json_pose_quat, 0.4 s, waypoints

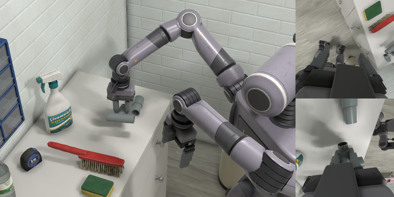R 408 -463 80, 2 10 -99, -85 53 3, 32. L 387 -68 250, 7 -9 -99, 8 -99 10, 94. Camera 869 820 1325, -31 -69 -65, -92 40 0
{"right": {"position": [0.408, -0.463, 0.080], "rotation": [0.034, -0.485, 0.873, 0.037], "gripper": 0.032}, "left": {"position": [0.387, -0.068, 0.250], "rotation": [0.049, 0.997, 0.043, 0.034], "gripper": 0.094}}

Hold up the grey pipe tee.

{"right": {"position": [0.407, -0.422, 0.102], "rotation": [0.052, -0.289, 0.949, 0.112], "gripper": 0.022}, "left": {"position": [0.368, -0.087, 0.248], "rotation": [0.128, 0.983, 0.104, 0.077]}}
